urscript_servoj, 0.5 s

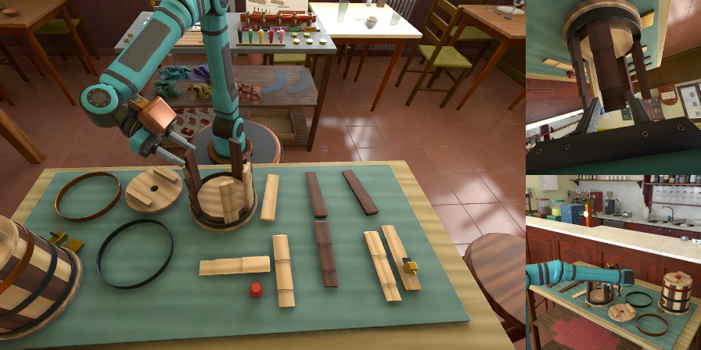R joints 4 -1 108 62 87 -107, 627 159 193, -2 89 -46, -100 -2 0, 46. Base. Camera 1002 485 661, -62 -18 -76, -32 95 3
servoj([0.0682, -0.0226, 1.8881, 1.0834, 1.5106, -1.8705])
rq_move(149)
set_base([0.000, 0.000, 0.0000])

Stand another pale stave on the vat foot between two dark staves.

servoj([0.1157, -0.0058, 1.8309, 1.0510, 1.5734, -1.8595])
set_base([0.000, 0.000, -0.0001])
